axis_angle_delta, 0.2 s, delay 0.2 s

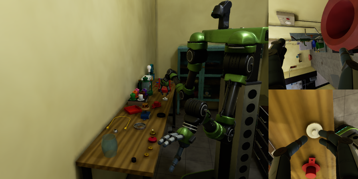R 156 -722 67, 0 0 -100, -83 56 -1, 26, tips 0 -22 145, 12 21 147, -12 21 147. L 586 511 231, 82 47 -33, -29 -17 -94, 126, tips 0 75 145, 12 -74 147, -12 -74 147. Base. Camera 815 1122 690, -17 -94 -28, -98 19 -5

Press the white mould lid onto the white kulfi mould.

right position: 0.0 0.0 -2.3; gripper: 2.4; thumb: 0.0 0.2 0.0; index: 0.0 -0.3 0.0; middle: 0.0 -0.3 0.0
left position: 0.0 0.0 0.0; rotation: -1.00 -0.08 0.01 0.1
base: 0.0 0.0 0.0
